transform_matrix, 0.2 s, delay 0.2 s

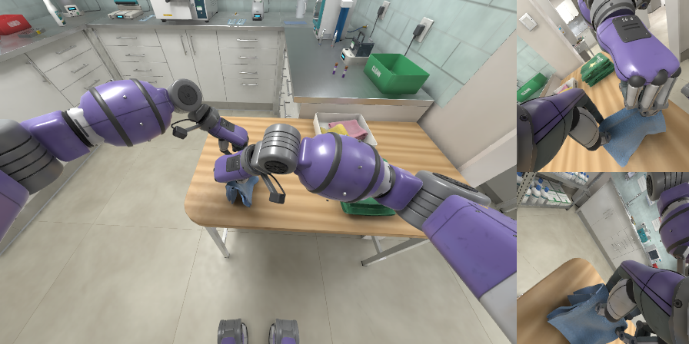R 443 67 914, 41 0 -91, 0 100 0, 0, tips 15 37 123, 16 59 124, 7 44 63, -11 43 56. L 524 66 913, 0 -1 -100, 1 100 -1, 1, tips 15 -36 123, 16 -59 124, 7 -45 63, -10 -44 56. Base. Head 0 52. Camera 160 0 1311, 62 0 -78, 0 -100 0
right matrix: -0.914 0.001 0.406 0.443 0.002 1.000 0.001 0.067 -0.406 0.002 -0.914 0.914; gripper: 0.000; thumb: 0.015 0.037 0.123; index: 0.016 0.059 0.124; middle: 0.007 0.044 0.063; ring: -0.011 0.043 0.056
left matrix: -1.000 0.006 0.003 0.524 0.006 1.000 -0.006 0.066 -0.003 -0.006 -1.000 0.913; gripper: 0.001; thumb: 0.015 -0.036 0.123; index: 0.016 -0.059 0.124; middle: 0.007 -0.045 0.063; ring: -0.010 -0.044 0.056
base: 0.000 0.000 0.000
head: -0.002 0.902

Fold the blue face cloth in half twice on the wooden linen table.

right matrix: -0.914 0.000 0.405 0.437 0.001 1.000 0.001 0.088 -0.405 0.002 -0.914 0.928; thumb: 0.016 0.048 0.119; index: 0.018 0.049 0.120
left matrix: -1.000 0.005 0.002 0.519 0.005 1.000 -0.005 0.088 -0.002 -0.005 -1.000 0.927; gripper: 0.000; thumb: 0.016 -0.048 0.119; index: 0.017 -0.047 0.120; middle: 0.007 -0.045 0.064
